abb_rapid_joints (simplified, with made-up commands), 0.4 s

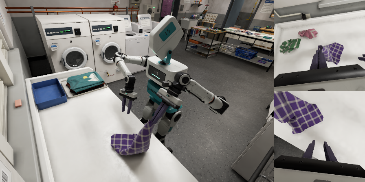R joints 106 8 -100 90 -85 72 61, 475 63 973, 21 14 -97, 36 -93 -6, 38. L joints 113 72 -76 104 -93 94 32, 509 391 1180, 57 0 -82, 1 -100 0, 3. Torso joints 352. Base. Camera 916 750 1731, -50 -65 -57, -81 58 6
T_ROB_R: MoveAbsJ [106.0,7.6,-100.5,89.9,-85.1,72.1,61.4], v10, fine, tool0;
T_ROB_R: g_MoveTo 38.1;
T_ROB_L: MoveAbsJ [113.5,71.8,-76.4,103.6,-92.6,93.8,31.7], v10, fine, tool0;
T_ROB_L: g_MoveTo 2.6;
Set_torso [352.4];
Set_base [0.0,0.0,0.0];

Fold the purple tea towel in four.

T_ROB_R: MoveAbsJ [106.0,6.9,-100.4,89.5,-85.1,72.2,61.6], v10, fine, tool0;
T_ROB_L: MoveAbsJ [113.4,71.1,-76.4,103.4,-92.8,93.7,32.2], v10, fine, tool0;
T_ROB_L: g_MoveTo 3.9;
Set_base [0.0,0.0,0.6];
